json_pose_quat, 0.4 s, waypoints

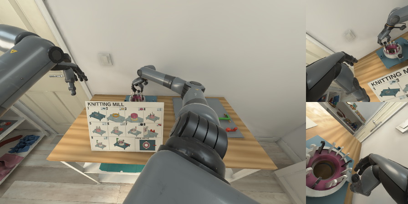R 572 -602 918, 5 -13 -99, 95 33 0, 37, tips 16 20 123, 26 74 124, 6 72 124, -13 41 63. L 603 -232 1165, 0 1 -100, -65 76 0, 96, tips 17 13 122, 29 -106 123, 6 -107 125, -18 -107 121. Base. Head -58 42. Camera 94 -71 1425, 39 -63 -67, -85 -53 0
{"right": {"position": [0.572, -0.602, 0.918], "rotation": [0.058, 0.579, 0.812, -0.041], "gripper": 0.037, "thumb": [0.016, 0.020, 0.123], "index": [0.026, 0.074, 0.124], "middle": [0.006, 0.072, 0.124], "ring": [-0.013, 0.041, 0.063]}, "left": {"position": [0.603, -0.232, 1.165], "rotation": [0.003, -0.345, 0.939, 0.002], "gripper": 0.096, "thumb": [0.017, 0.013, 0.122], "index": [0.029, -0.106, 0.123], "middle": [0.006, -0.107, 0.125], "ring": [-0.018, -0.107, 0.121]}, "base": [0.000, 0.000, 0.000], "head": [-1.013, 0.735]}

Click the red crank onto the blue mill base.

{"right": {"position": [0.570, -0.602, 0.954], "gripper": 0.039, "thumb": [0.017, 0.019, 0.123], "index": [0.026, 0.075, 0.124], "middle": [0.006, 0.074, 0.125], "ring": [-0.013, 0.040, 0.066]}, "left": {"position": [0.604, -0.232, 1.165]}}
